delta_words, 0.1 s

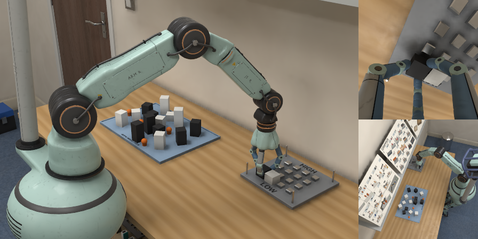R 263 852 1348, 0 100 -1, 57 -1 -82, 36, tips 0 -24 145, 23 13 145, -24 13 145. Base. Camera 897, -1 44 90, 100 3 0

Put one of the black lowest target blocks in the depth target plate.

R down 3 tipaway 0 close 15t500511496i479492491m521492491
